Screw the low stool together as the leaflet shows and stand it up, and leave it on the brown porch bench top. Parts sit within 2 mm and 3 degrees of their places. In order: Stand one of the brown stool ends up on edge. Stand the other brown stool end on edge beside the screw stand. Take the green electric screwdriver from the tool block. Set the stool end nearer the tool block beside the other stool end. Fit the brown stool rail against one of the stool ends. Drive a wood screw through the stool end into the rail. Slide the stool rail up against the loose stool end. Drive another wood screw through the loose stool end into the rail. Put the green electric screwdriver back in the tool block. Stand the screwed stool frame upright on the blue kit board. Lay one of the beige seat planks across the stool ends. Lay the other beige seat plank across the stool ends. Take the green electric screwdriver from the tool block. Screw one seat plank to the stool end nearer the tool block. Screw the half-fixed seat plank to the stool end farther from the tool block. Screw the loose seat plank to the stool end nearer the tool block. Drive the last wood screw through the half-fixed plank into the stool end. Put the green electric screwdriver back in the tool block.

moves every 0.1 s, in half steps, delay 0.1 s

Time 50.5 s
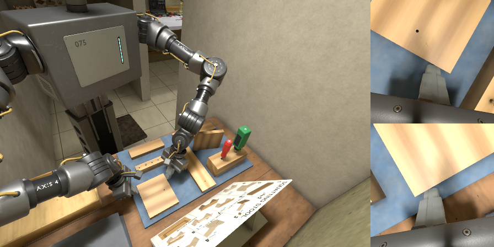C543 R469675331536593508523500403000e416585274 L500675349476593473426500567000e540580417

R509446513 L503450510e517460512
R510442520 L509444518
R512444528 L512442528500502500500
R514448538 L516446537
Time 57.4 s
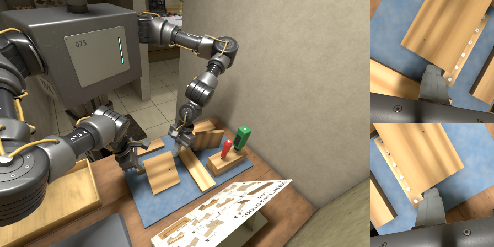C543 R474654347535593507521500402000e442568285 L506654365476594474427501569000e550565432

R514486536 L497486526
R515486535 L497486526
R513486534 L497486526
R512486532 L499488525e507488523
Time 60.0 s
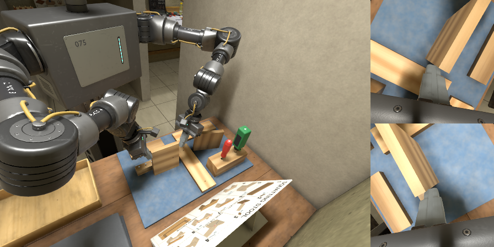C543 R481648353536593507521500402000e450561291 L513648371475593474428500569000e553559441

R513500487 L504502482
R511500490 L502500486
L498500492
hold
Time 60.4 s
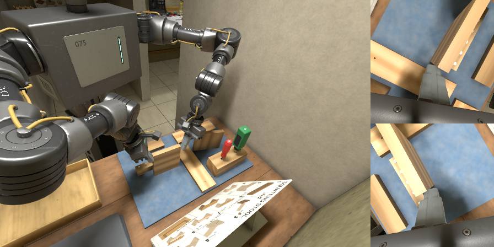C543 R483648350536593507521500402000e448561289 L514648368475593474428500569000e553559439

R505498502 L496500497
hold
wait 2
R495498498 L504500504
R486498494 L514498511
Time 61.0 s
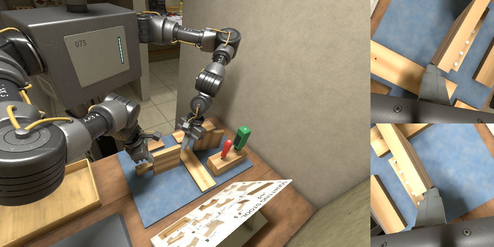C543 R483648350536593507521500402000e447561288 L515648368475593474428500569000e553559439

R477490494 L520488512
R478478500502500499540 L516472510
R486464512501500497540 L510458506
R501456524504500494540 L506450504500498500540
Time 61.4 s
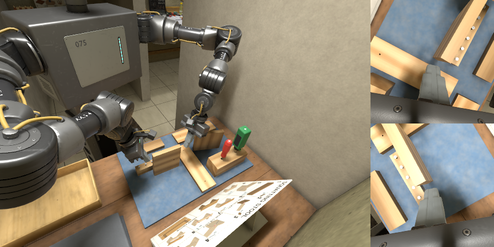C543 R479644350537593508521500402000e446558287 L518643370474593473428500569000e554556443

R528458537510500484540 L518446500502494499540
R549468544517498476533 L537446502506486499540
R563476549520498469500e486540489 L563452500510476497540
R568478551520500468500e492554493 L579458501510468497540
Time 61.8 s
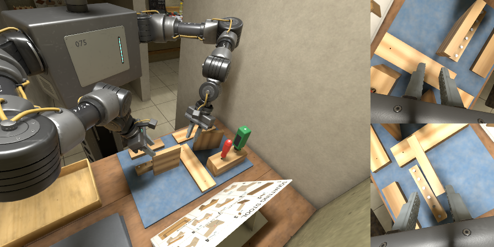C543 R487637359550585517522507403046e446560287 L525632370478594474422499562038e554548445

R570480559520502468500e496572502 L586462501512462496530
R573484569519504466500e498592510 L586462506513462498500
R574490575518506464500e497614521 L582464508513462498500
R571496574515506463500e488634529 L576466509512464496500
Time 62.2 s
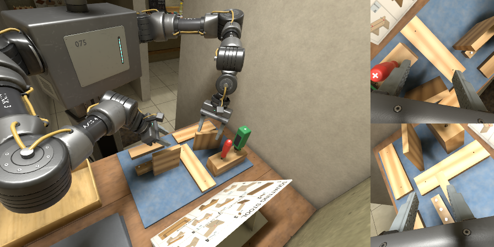C543 R502633372568569526522514404046e447576290 L542625371485596477408495539068e553542446

R560506566511508468500e477644534 L564472506510468497500
R551512557506510472500e467642541 L549476504508472498500
R547518553505510475500e455646552 L543480505508474498500
R540524543503510479500e463624559 L538484508505478497500
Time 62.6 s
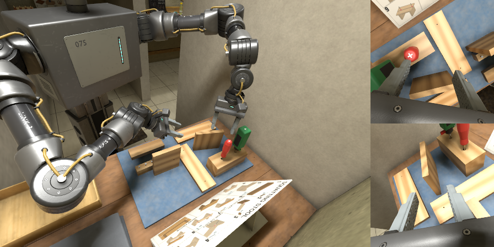C543 R513636385581553525520516403046e442603299 L554619372491598481402495518068e552538445

R534530532497512481500e485590564 L535486507505480497500
R533532526495512482500e509556567 L532486506506480499500
R533540526493512481500 L534486505506478499500
R535556520488514481500 L539486507508472498500
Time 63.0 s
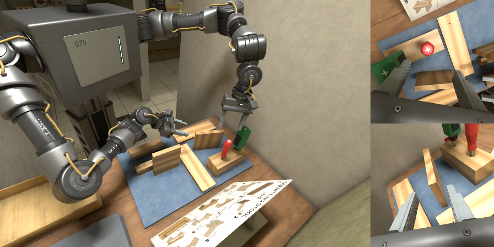C543 R520642391588543517514512402046e442617312 L561617373494598483400495503068e551536444

R532566515484514481500 L547488510511466499500
R524558508485512483500 L548490511511462499500e488484472
R515540504487510488500 L546494511511462499500e486480471
R507520501 L541500511511464499500e486486469
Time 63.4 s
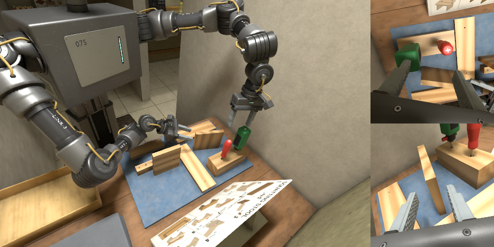C543 R525654393594535506506501400046e445624326 L570615376498599490403496478068e549533439

L536506509511464499500
L534514510513466498500
R500502500 L529518508511470499500e488506463
L519516506509476500500
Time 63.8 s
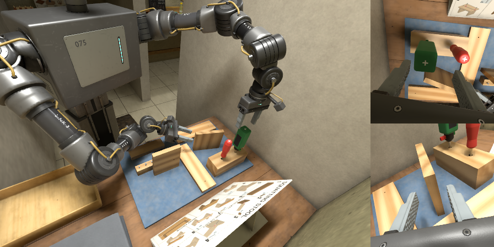C543 R526654393594534505505500400046e445624327 L577617378500600497411498455068e547534432

L513508503506484499500
L505504502
hold
hold
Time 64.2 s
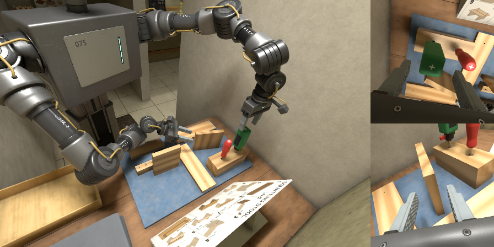C543 R525654393594534505505500400046e445624327 L579618378500600500414500449068e546535429

R512504501 L500516500
R525510501 L500532500
R534512501 L500548500
R537514502 L500554500
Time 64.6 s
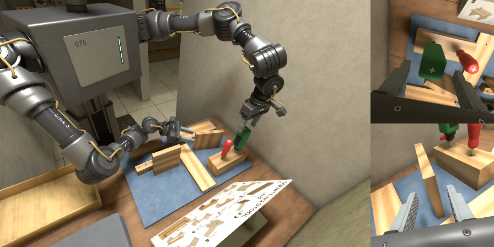C543 R530656393594534505505500400046e446624328 L579624378500600500414500449068e547538428

R538514503 L500556500499500498500
R537514502 L498556501
R532512502 L498556501
R528510502 L499556503
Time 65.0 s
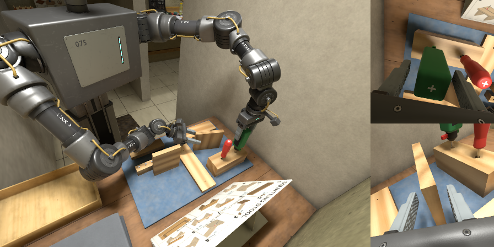C543 R537659394594534505505500400046e447624330 L579635378501600500414501449068e548545428

R516506501 L500548500
L500536500
L500520500
hold
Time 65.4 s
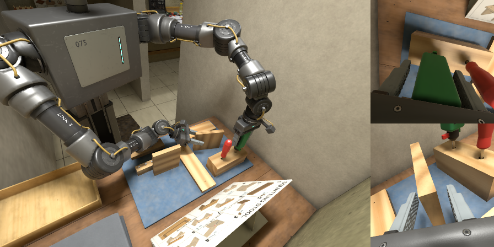C543 R539660394594534505505500400046e447624331 L579643378501600500414501449068e548551428

hold
R500500500500500500460 L500500500499500498460
R500500500500500500460 L500500500500500500460
R500500500500500500460 L500498500500500500460
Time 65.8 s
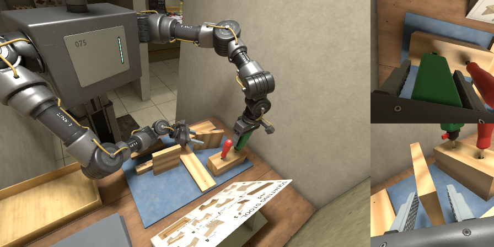C543 R539660394594534505505500400044e447624331 L579643378501600500414501449052e549551428

R500498500500500500460 L500498500500500500460
R500498500500500500471 L500500500500500500490
L500500500500500500490
R500496500 L500496500500500500490
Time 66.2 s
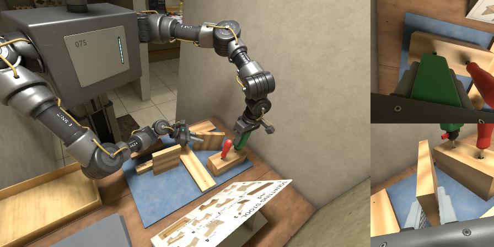C543 R539660394594535505505500400018e447624331 L579643378501600500414501449042e548551428

R500482500 L498482501
R500464500 L498462501
R497444504502494499500 L497442499
R496434509504488503500 L497430499
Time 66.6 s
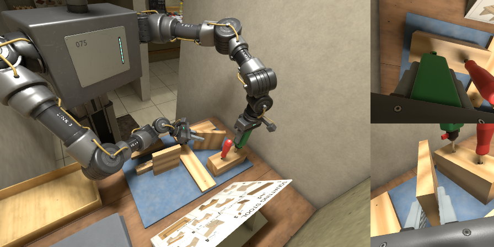C543 R539654394593535506507500400017e448622329 L579637378501600500414500449042e548547429

R493430513504478507500 L497426499
R490430512504468512500 L497430499
R487426500503464514500e504440424 L498442501
R481420485501466520500e519412423 L498454501
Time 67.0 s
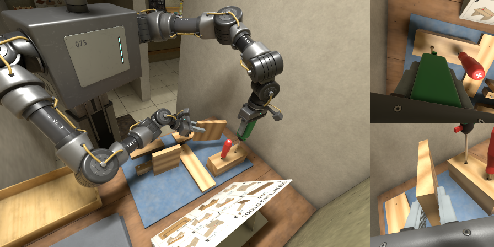C543 R538640396587542525525504403017e449614316 L579624378501600500414501449042e547538430

R475420463495472525500e530386427 L498472501
R470424446489476528500e531374437
R467430429485482532500
R463438418484488535500
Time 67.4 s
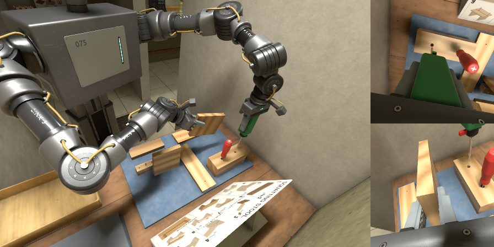C543 R532625386572559536541505409017e454590303 L579621378501600500414500449042e547536430

R458450413482494536500e511364459
R454460413482500536500e503378471
R454472418483504538500e499394480
R452484423485506537500e494404483
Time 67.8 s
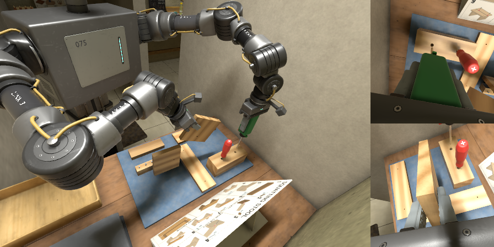C543 R523616370554579529542505409017e455566297 L579621378501600500414501449042e547536430

R452494428485508537500e492410488 Le499500498
R449502434488510538500e494420496
R449506439488512538500e494422501
R447512444488512538500e495420507
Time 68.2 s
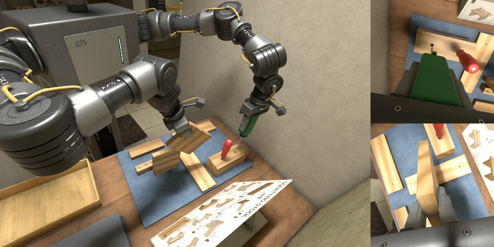C543 R514616356533592519535506406017e454549295 L579621378501600500414500449042e547536430

R446520451489514537500e498428514
R444526456489514537500e504440521
R445530463489516535500e509458522
R445532467490516534500e514480522
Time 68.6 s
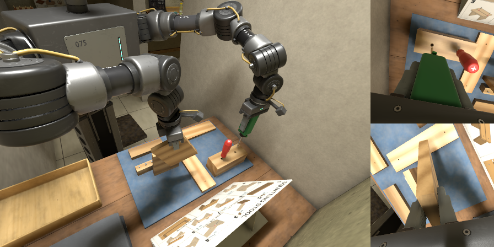C543 R503622347510599509524506403017e454537299 L579621378501600500414501449042e547536430

R444538473490516534500e516488523
R444544479491516536500e521496528
R444548483490518534500e526500534
R445550490492518533500e526512529
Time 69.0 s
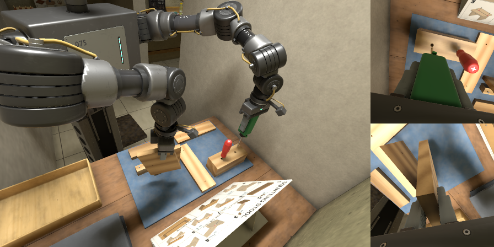C543 R492631342486599503511504401017e458536304 L579621378501600500414501449042e547536430

R446552491493516530500e526530525
R453554492494514528500e522542518
R465556493495510521500
R480552497496506511500
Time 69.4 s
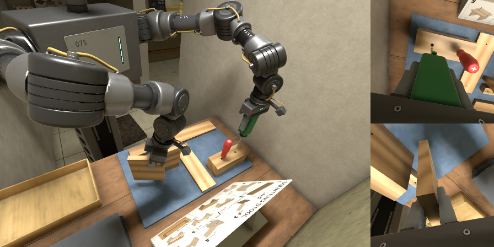C543 R483642340467595501500501400017e463544308 L579621378501600500414501449042e547536430

R493544499
R496536502
R498520501501500502500
hold
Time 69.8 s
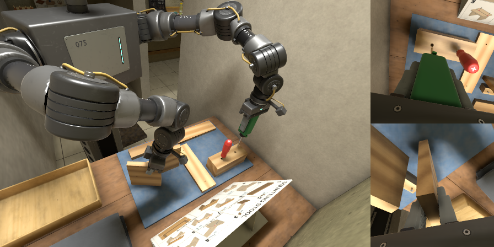C543 R482650340466594501499500400017e464550309 L579621378501600500414500449042e547536430

hold
R498498501
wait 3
R498498501 L497496499
hold
hold
